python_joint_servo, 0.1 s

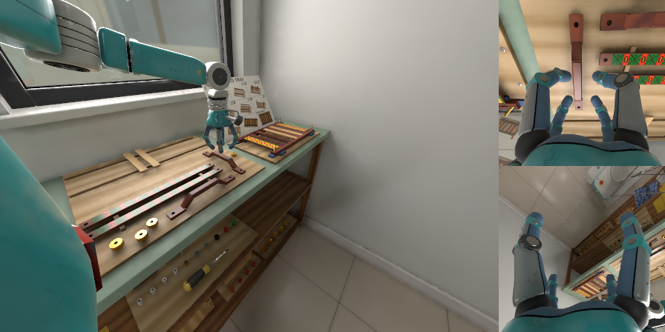R joints 92 30 -51 85 94 -113 -14, 445 -61 394, 0 0 -100, 0 100 0, 126, tips 0 -73 123, 72 0 123, 0 72 123, -72 0 123. L joints 44 68 -53 80 -100 78 -117, 470 481 85, -1 0 -100, -70 -71 0, 46, tips 0 29 123, 30 0 123, 0 -30 124, -30 0 123. Torso joints 535. Base. Head 42 32. Camera 144 60 331, 63 57 -53, 67 -74 0
right.servo_j([1.614, 0.519, -0.893, 1.486, 1.643, -1.968, -0.248])
right.gripper.move(0.126)
right.move_thumb(0.000, -0.073, 0.123)
right.move_index(0.072, 0.000, 0.123)
right.move_middle(0.000, 0.072, 0.123)
right.move_ring(-0.072, 0.000, 0.123)
left.servo_j([0.762, 1.190, -0.925, 1.390, -1.748, 1.355, -2.034])
left.gripper.move(0.046)
left.move_thumb(0.000, 0.029, 0.123)
left.move_index(0.030, 0.000, 0.123)
left.move_middle(0.000, -0.030, 0.124)
left.move_ring(-0.030, 0.000, 0.123)
torso.move(0.535)
base.move(0.000, 0.000, 0.000)
head.move(0.731, 0.556)

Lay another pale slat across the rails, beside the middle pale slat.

left.servo_j([0.712, 1.254, -0.909, 1.419, -1.721, 1.328, -2.071])
left.move_thumb(0.000, 0.029, 0.124)
left.move_index(0.029, 0.000, 0.123)
